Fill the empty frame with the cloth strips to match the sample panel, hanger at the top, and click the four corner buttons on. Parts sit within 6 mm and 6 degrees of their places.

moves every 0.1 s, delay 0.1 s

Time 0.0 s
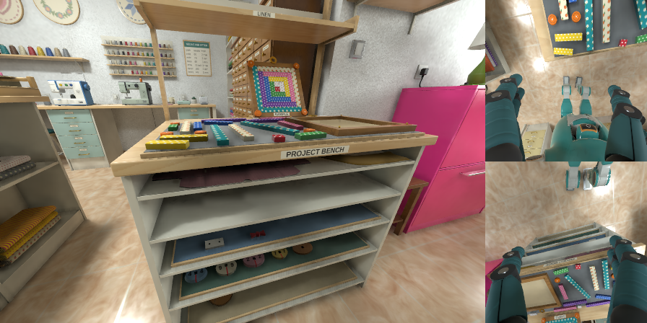C521 R537462291500600500400500498126t500425646i512574647m488574647e609420278 L465452327501600500600499503126t500575645i512426647m488426647e407414284 E497522

hold
R500497500e499503505 L500497500e499503504
R500489500501500500500e497505512 L500489499e499506509
R500481500e495503515 L500480499501500500500e500503511
R500476499e493498515 L500474499e503498510
R500474499501500499500e493494512 L501473499e505493508
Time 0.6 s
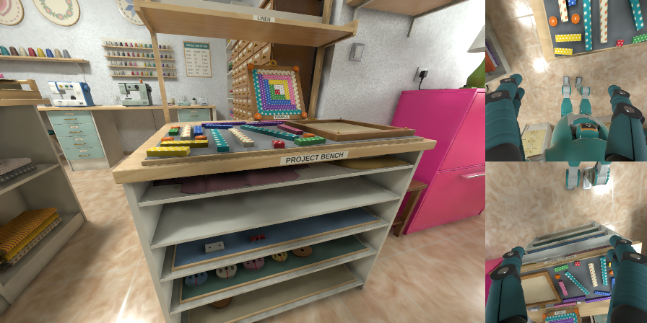C521 R537460289499600501400499497126t500425646i512574647m488574647e608429282 L465450325501600501600499503126t500575645i512426647m488426647e407423287 E497522

R500477500e494491508 L500477500e504490505
R500479500e495491506 L500479500e504489503
R500481500e495492506 L500482500e504491503
R500487501499500500500e496495505 L500489501e502492502
R500496502e497501505 L500498502499500500500e500494500
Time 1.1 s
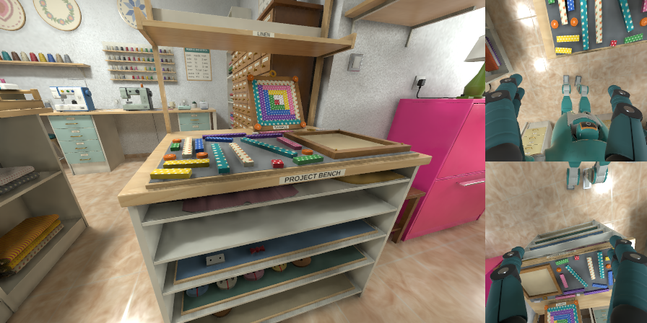C521 R537462288499600501400499498126t500425646i512574647m488574647e605437284 L465453324501600501600499503126t500575645i512426647m488426647e409430288 E497522

R500502502499500500500e498505504 L500503502e500500501
Re498504503 L500503501e501501501
Le501499500
hold
hold
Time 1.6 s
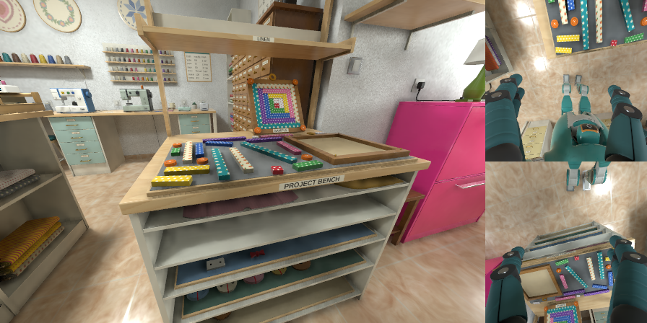C521 R537464288499600500400499497126t500425646i512574647m488574647e604439286 L465454324501600500600499503126t500575645i512426647m488426647e409430288 E497522

hold
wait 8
B501499500
B504495499
B508491498
B512488497
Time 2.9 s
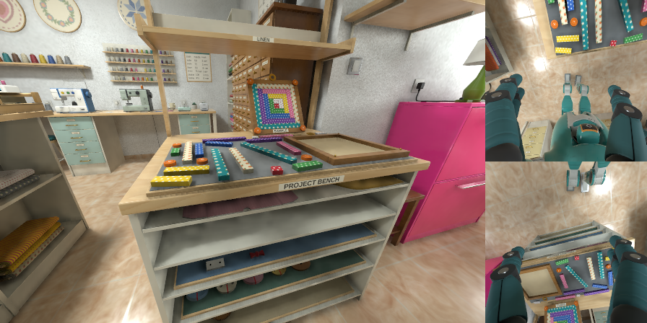C521 R537463288500600500400500498126t500425646i512574647m488574647e605439286 L465454324501600500600499503126t500575645i512426647m488426647e410430289 E497522

B515484496
B519480495
B522477494
B524475493
B526472493
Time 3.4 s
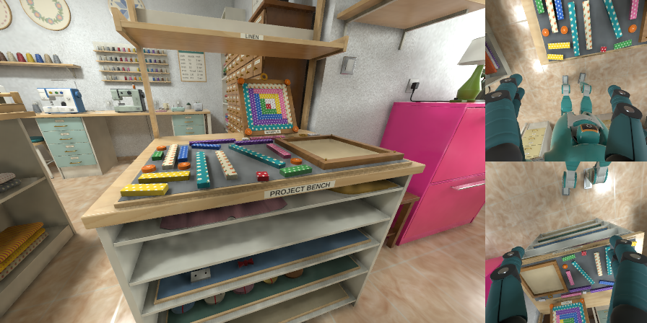C521 R537463288500600500400500498126t500425646i512574647m488574647e606439287 L465454324501600500600499503126t500575645i512426647m488426647e411430289 E497522

B529469493
B531467492
B532465491
B534464491
B535463491
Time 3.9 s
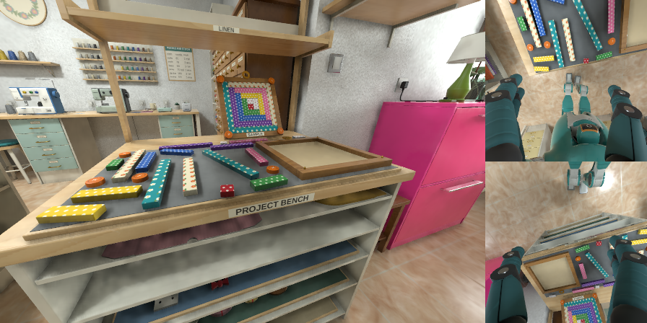C521 R537463288500600500400500498126t500425646i512574647m488574647e607439287 L465454324501600500600499503126t500575645i512426647m488426647e411430290 E497522

B535462490
B536461490
B536462491
B535463491
B534463491
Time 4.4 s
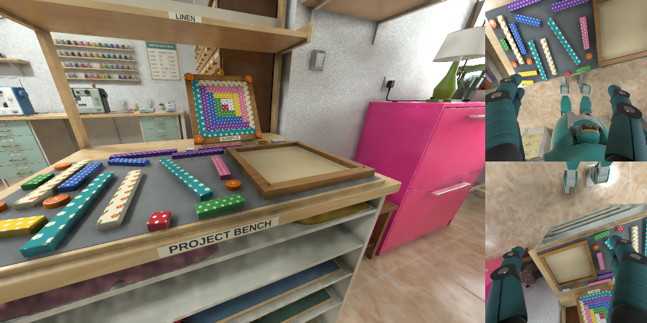C521 R537463288499600500400499497126t500425646i512574647m488574647e606439287 L465454324500600500600500503126t500575645i512426647m488426647e411430290 E497522

B533464491
B531466491
B530468492
L499500500 B528471493
B525474494
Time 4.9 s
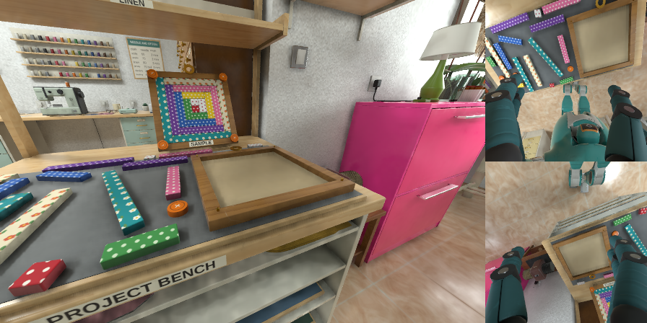C521 R537463288499600500400499497126t500425646i512574647m488574647e606439287 L465454324500600500600500503126t500575645i512426647m488426647e411430289 E497522

B522476494
B520479494
B517482495
B513486497
B509490498
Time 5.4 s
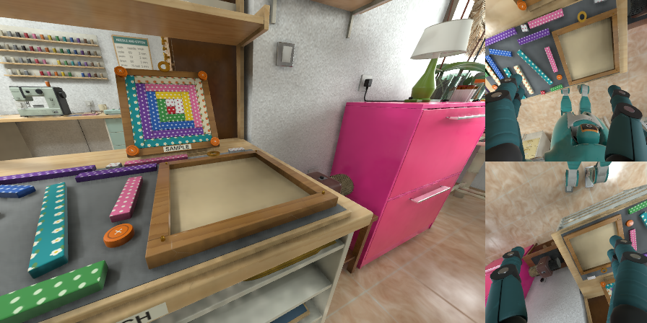C521 R537464288499600500400499497126t500425646i512574647m488574647e605439286 L465454324500600500600500503126t500575645i512426647m488426647e410430288 E497522

B506494498
hold
hold
hold
hold
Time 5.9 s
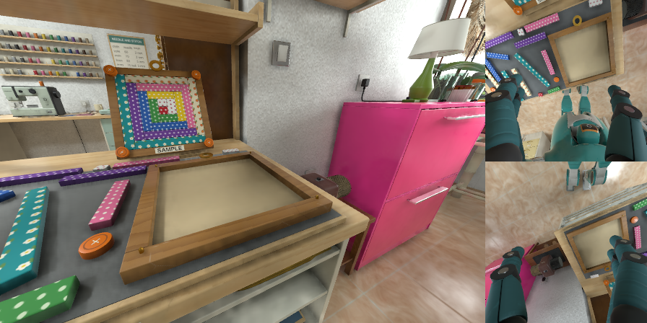C521 R537463288499600500400499498126t500425646i512574647m488574647e604439286 L465454324501600500600499503126t500575645i512426647m488426647e409430288 E497522

hold
hold
hold
hold
E507500
E528500
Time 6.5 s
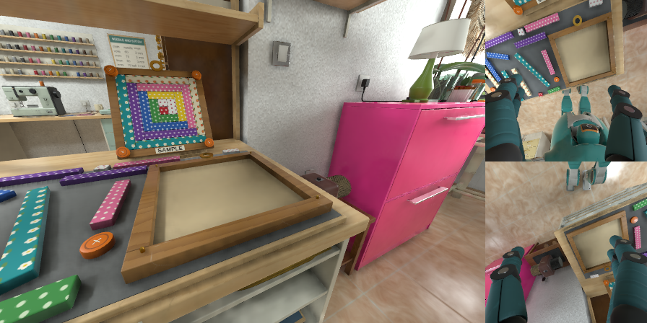C521 R537463288499600500400499498126t500425646i512574647m488574647e604439285 L465454324501600500600499503126t500575645i512426647m488426647e409430288 E498522

E555501
E573501
E570501
E548501
hold
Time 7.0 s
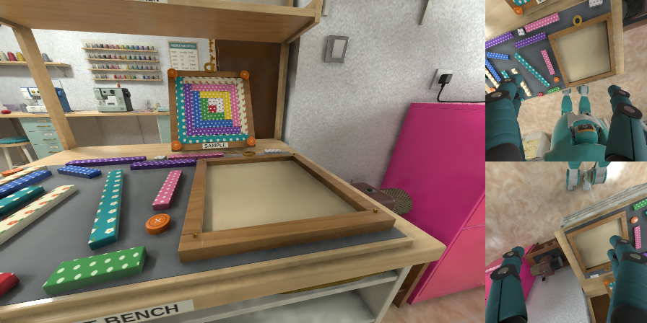C521 R553463274500600500404499527126t500425646i512574647m488574647e617439252 L495454330501600500596499473126t500575645i512426647m488426647e431430311 E515522

hold
hold
hold
hold
hold
R506500497e505498491 L496501500t500496500i500504500m500504500
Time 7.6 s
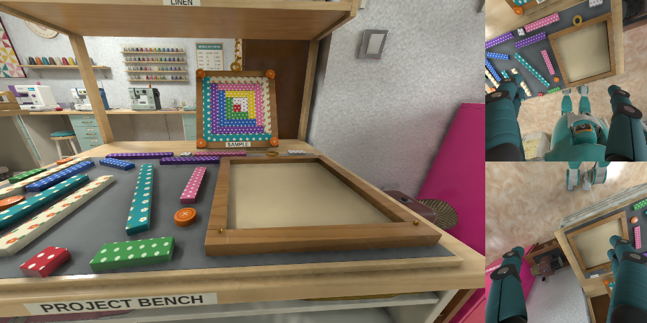C522 R555463271500600500405499532126t500425646i512574647m488574647e618439246 L500454330501600500595499468126t500575645i512426647m488426647e435430315 E518522

R513500494e510497482 L489504499500499500500t500488500i500512500m500512500e486497497
R523500488 L475510498500496500500t500488500i500512500m500512500e468492491
R533500482 L462517497500495500500t500490500i500511500m500511500e454490485
R543500478 L453525496500494500500t500493500i500511500m500511500e447499483
R550500475 L450529495500493500500t500494500i500511500m500511500e447509483
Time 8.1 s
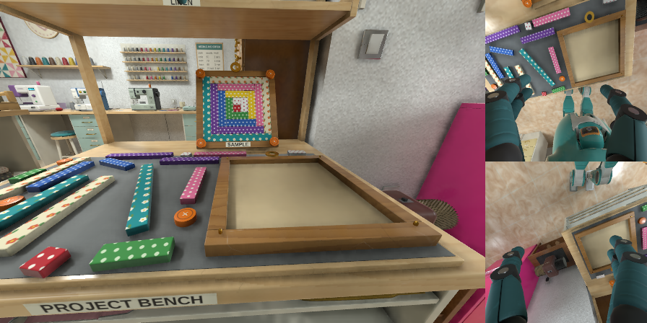C522 R570463264499600501405499532126t500425646i512574647m488574647e627440227 L485461329500600500597500475102t500561646i512441647m488441647e417427310 E518522

R555500472499500500500 L449534496499493500500t500494500i500511500m500511500e449515482
R556499471 L451535496499494500500t500494499i500511499m500511499
R555499472 L460530496500495501500t500493500i500511495m500511495
R552500473 L470523497500496501500t500492499i500512490m500512490
R546500477 L483513499t500491500i500513485m500513485
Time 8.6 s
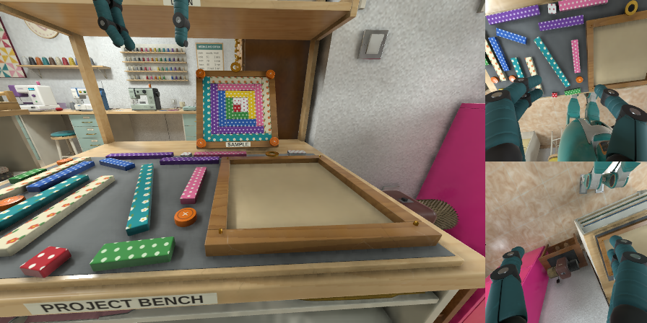C522 R603463247499600500405499532126t500425646i512574647m488574647e626435184 L460479327500600500599500486071t500550645i512462640m488462640e393435300 E518522

R538500481 L492507500t500491496i500511488m500511488
R527500487 L497503501t500491493i500510493m500510493
R516500493e496500490 Lt500491490i500503498m500503498
R508500497 Lt500488487i500504499m500504499
Lt500489491
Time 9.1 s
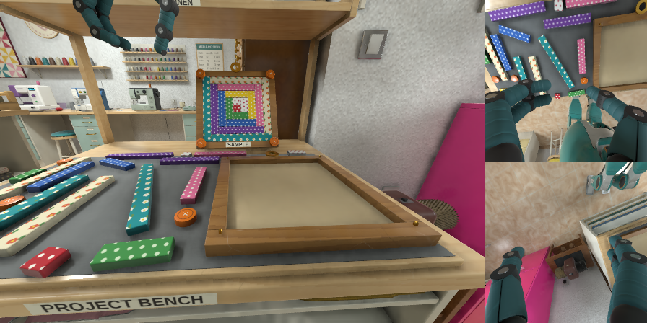C522 R614464242500600501405499532126t500425646i512574647m488574647e620433171 L459480328500600500599500486044t500533633i512473631m488473631e391436299 E518522

Lt500492494i500503500m500503500
Lt500499502i500501500m500501500
Lt500500502i500506498m500506498
Lt500499499i500501500m500501500
L500500500500499500500t500497497
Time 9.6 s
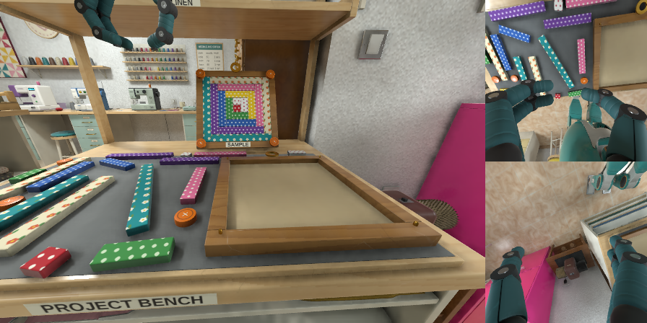C522 R614464242500600500405500532126t500425646i512574647m488574647e620433172 L459480328500600500599500486035t500529632i512477630m488477630e392436299 E518522

L499502499500498500500t500497498i500498501m500498501
L498505499500497500500
L495516498500493500500
L493529497500488501500
L491540497500486501500
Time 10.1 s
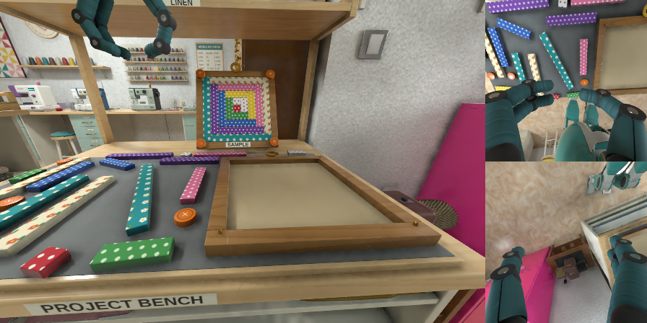C522 R614464242500600500405500532126t500425646i512574647m488574647e620433172 L457487327499600500600501497034t500526630i512475630m488475630e389438298 E518522

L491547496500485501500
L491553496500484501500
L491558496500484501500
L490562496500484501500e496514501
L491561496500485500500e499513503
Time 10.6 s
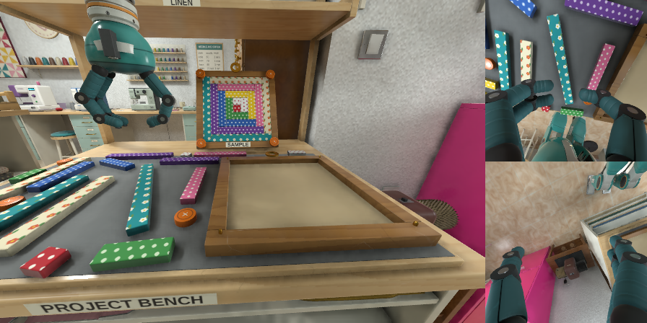C522 R614463242500600500405500532126t500425646i512574647m488574647e620433172 L451521325497600498595504530034t500526630i512475630m488475630e386445297 E518522

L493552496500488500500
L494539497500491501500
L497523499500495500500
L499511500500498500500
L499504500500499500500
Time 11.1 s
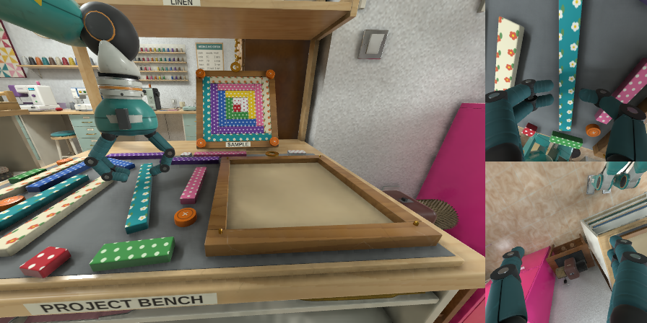C522 R614463242500600500405500532126t500425646i512574647m488574647e620433172 L449536324496600497591504541034t500526630i512475630m488475630e387451299 E518522

hold
hold
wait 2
L492500510501500500500
L485501518
L487502514
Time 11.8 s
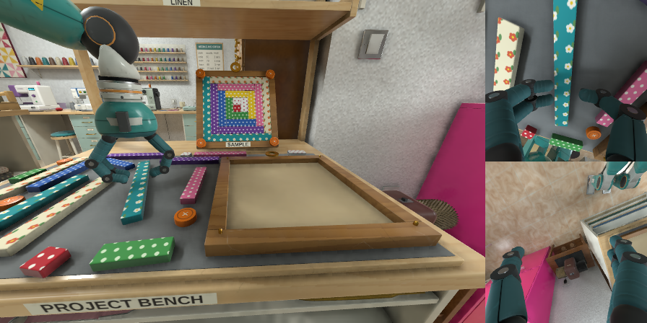C522 R614463242500600500405500532126t500425646i512574647m488574647e620433172 L447536327497600499591504542034t500526630i512475630m488475630e385451298 E518522

L494502507
L498501503
hold
hold
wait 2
L500507499500500501500
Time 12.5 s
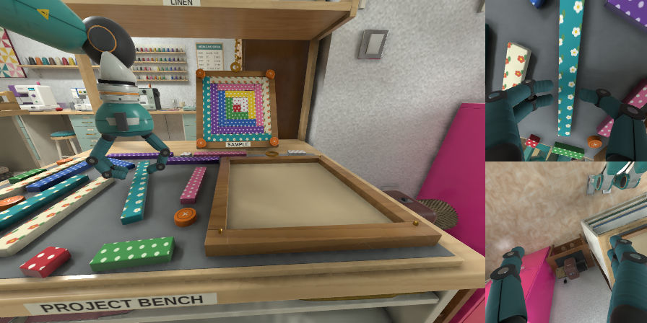C522 R614463242500600500405500532126t500425646i512574647m488574647e620433172 L444537330497600498591504542034t500526630i512475630m488475630e385451298 E518522

L501513499
R500500500 L501511500
L500506500
hold
hold
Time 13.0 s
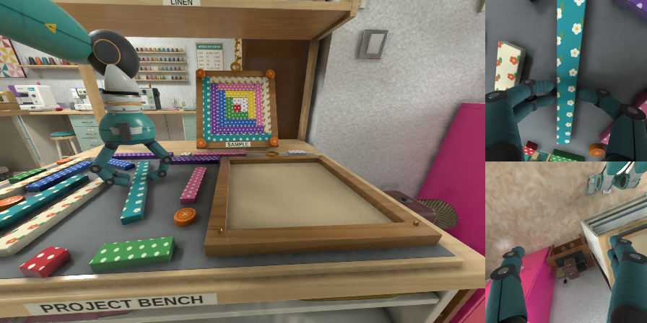C522 R614463242500600500405500532126t500425646i512574647m488574647e620433172 L444542330496600498591505542034t500526630i512475630m488475630e386453299 E518522

hold
L500501500t500495500i500504500m500504500
Li500505500m500505500
Lt500495500i500505500m500505500
Lt500497500i500505500m500505500
Li500505500m500505500
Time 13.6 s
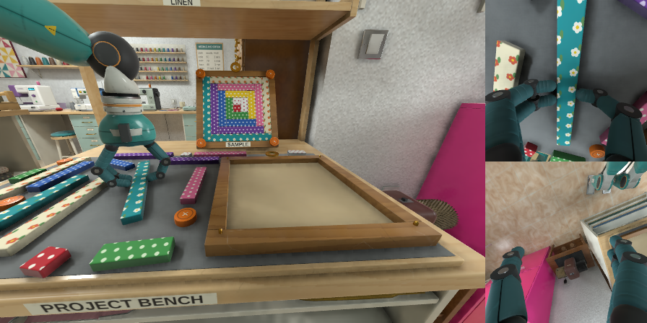C522 R614463242500600500405500532126t500425646i512574647m488574647e620433172 L444542330496600498591504542025t500522630i512480631m488480631e386453299 E518522

Lt500501499i500501500m500501500
Lt500499498i500502499m500501499
Lt500497497i500502498m500502498
hold
Lt500495498i500504498m500505498
Lm500504499
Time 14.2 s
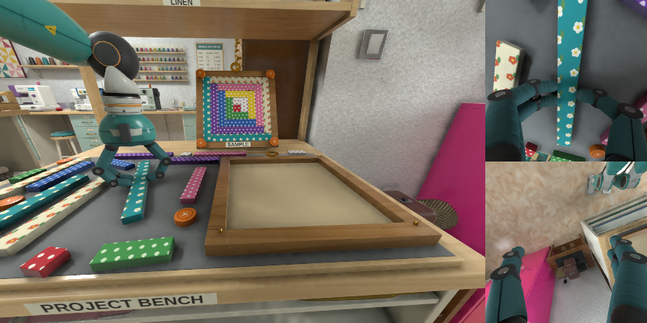C522 R614463242500600500405500532126t500425646i512574647m488574647e620433172 L444542330496600498591504542023t500521628i512481630m488481630e386453299 E518522

hold
Lt500495499i500504499m500504499
L500495500
L500489500
L504484500500501500500
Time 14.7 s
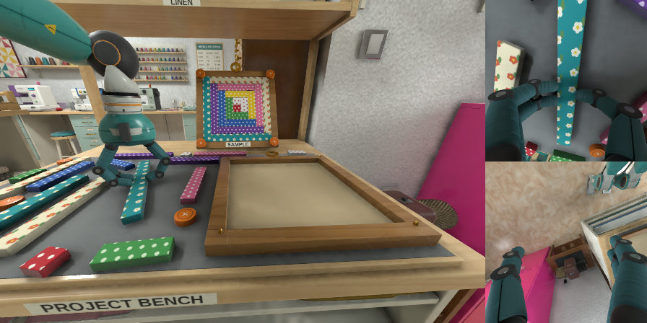C522 R614463242500600500405500532126t500425646i512574647m488574647e620433172 L444540329496600498591504542022t500521629i512482630m488482630e386452299 E518522

L511481500501503500500
L525481499501505500500e512495509
L538484497501508499500e522496519
L547490496501510499500t500495498i500505498m500505498
L550497496501511499500
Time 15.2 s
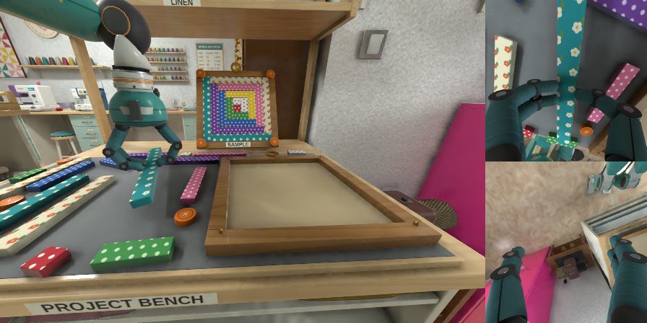C522 R614463242500600500405500532126t500425646i512574647m488574647e620433171 L457531328497600501595503532021t500520629i512482630m488482630e394451306 E518522

L552500497501511499500
L552500496501511499500
L551500496502511499500e542504521
L550501496502511498500e543504518
L541504497501509499500e535505513
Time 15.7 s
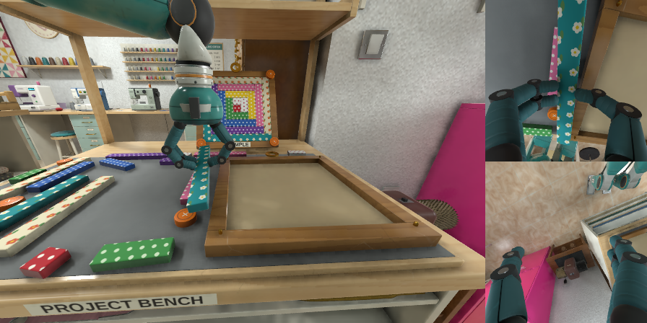C522 R614463242500600500405500532126t500425646i512574647m488574647e620433172 L486531326498600504599501512021t500520629i512482630m488482630e417454318 E518522

L529506498501506499500
L517505499501504499500
L508504499
L503502500
hold
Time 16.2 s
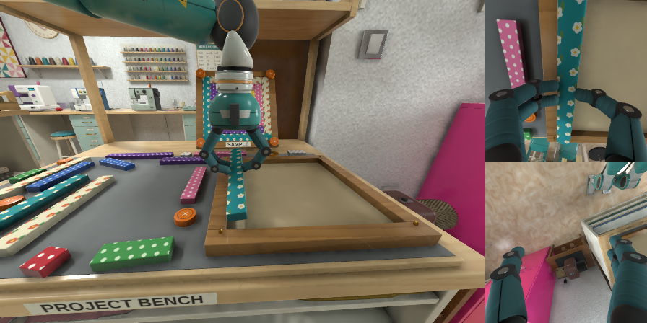C522 R614463242500600500405500532126t500425646i512574647m488574647e620433172 L497533325500600505600500503021t500520629i512482630m488482631e425456320 E518522

hold
hold
hold
L499502499
L499504499
L499505500
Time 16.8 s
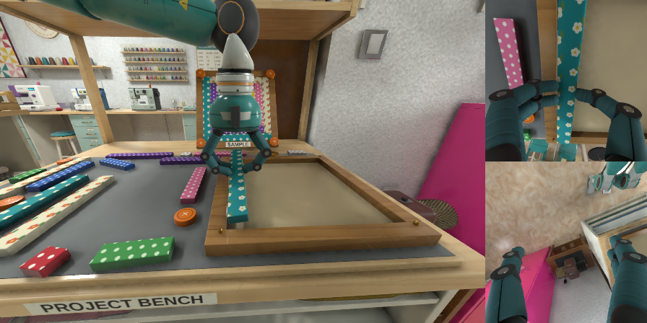C522 R614463242500600500405500532126t500425646i512574647m488574647e620433172 L497534325500600505600500503021t500521630i512482631m488482631e425457320 E518522

L500505500
L500504497
L500502495
L500502496498500499500
L500504498496500499500
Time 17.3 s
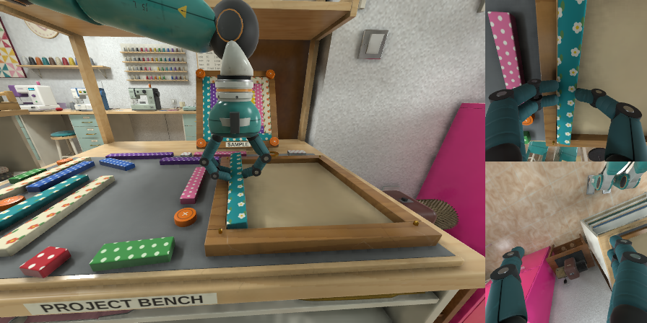C522 R614463242500600500405500532126t500425646i512574647m488574647e620433172 L497536324500600504600500503021t500521630i512482631m488482631e425458320 E518522

L500505500
L499505501499500500500
L498504501
L497503501
hold
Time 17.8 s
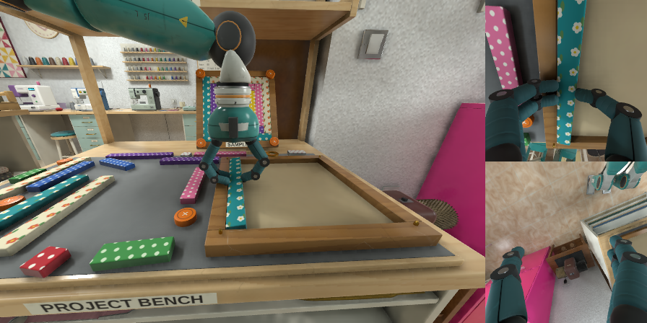C522 R614463242500600500405500532126t500425646i512574647m488574647e620433172 L496538324501600501600499504021t500521630i512482631m488482631e424460320 E518522

L499501500
hold
hold
Lt500496498i500504498m500503498
L500501500t500499500i500501500m500501500
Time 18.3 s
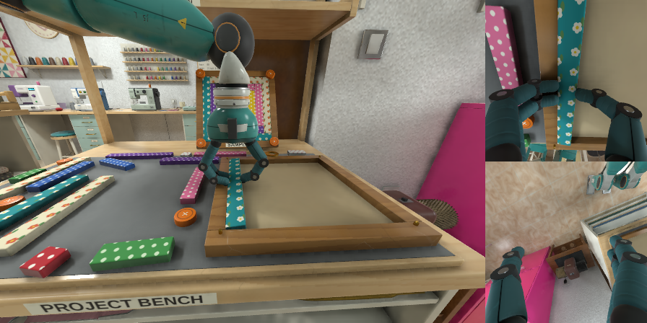C522 R614463242500600500405500532126t500425646i512574647m488574647e620433172 L496539324501600501600499504021t500521630i512482630m488483630e424460320 E518522

Lt500501500i500499500m500499500
L500500500t500502500i500497500m500497500
L500496500t500503499i500496500m500496500
L499490500t500504499i500494500m500494500
L495487499i500494500m500494500
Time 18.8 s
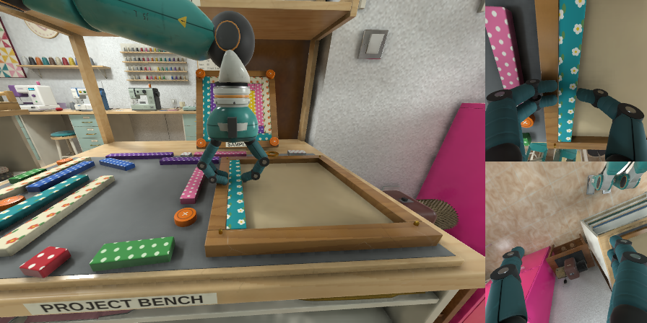C522 R614463242500600500405500532126t500425646i512574647m488574647e620433172 L496537324501600501600499504028t500524629i512479630m488479630e424459320 E518522

L487489498
L471494495
L456498492499500501500
L446500490e455490479
L442500489500500501500e449488472
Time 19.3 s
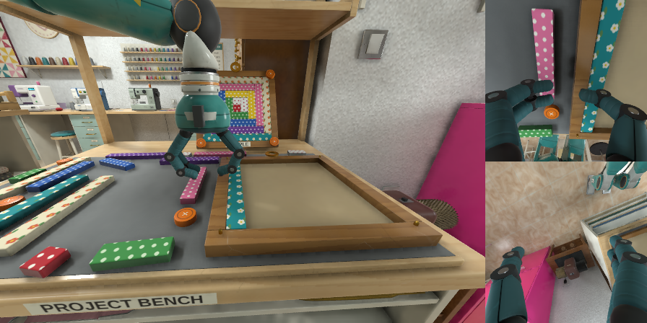C522 R614463242500600500405500532126t500425646i512574647m488574647e620433172 L478534321500600501600500504035t500526629i512475631m488475630e406454314 E518522

L441499489500500501500e451489467
L440499489e453488461
L440500489499500502500
L440500489
L440501489
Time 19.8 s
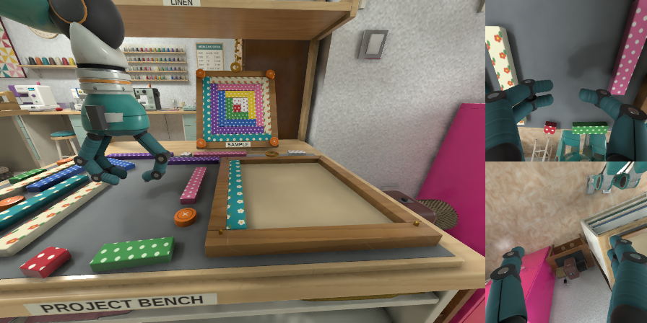C522 R614463242500600501405500532126t500425646i512574647m488574647e620433171 L444534315498600501600502504035t500526629i512475631m488475630e380448292 E518522

L440500490500500501500
L440502490499500502500
L442504489
L453506491
L466507493500500501500
